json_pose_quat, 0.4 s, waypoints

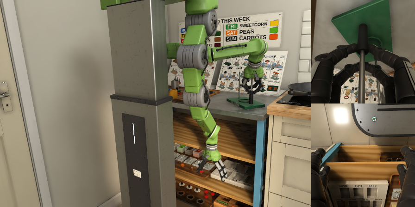R 212 -181 514, 0 0 -100, 0 100 0, 126, tips 18 -74 147, 18 74 147, -18 74 147, -18 -74 147. L 424 -303 955, 39 21 -90, -49 87 0, 13, tips 18 13 147, 18 -16 147, -18 -6 144, -18 6 144. Base. Camera -904 -747 1247, 74 62 -25, 63 -77 -6
{"right": {"position": [0.212, -0.181, 0.514], "rotation": [0.000, 0.000, 1.000, 0.000], "gripper": 0.126, "thumb": [0.018, -0.074, 0.147], "index": [0.018, 0.074, 0.147], "middle": [-0.018, 0.074, 0.147], "ring": [-0.018, -0.074, 0.147]}, "left": {"position": [0.424, -0.303, 0.955], "rotation": [0.220, -0.245, 0.943, 0.057], "gripper": 0.013, "thumb": [0.018, 0.013, 0.147], "index": [0.018, -0.016, 0.147], "middle": [-0.018, -0.006, 0.144], "ring": [-0.018, 0.006, 0.144]}, "base": [0.000, 0.000, 0.000]}

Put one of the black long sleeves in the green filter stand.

{"right": {"position": [0.211, -0.181, 0.514], "rotation": [-0.001, 0.000, 1.000, -0.001]}, "left": {"rotation": [0.215, -0.250, 0.942, 0.055], "gripper": 0.017, "thumb": [0.018, 0.016, 0.147], "index": [0.018, -0.018, 0.147], "middle": [-0.018, -0.008, 0.144], "ring": [-0.018, 0.008, 0.144]}}
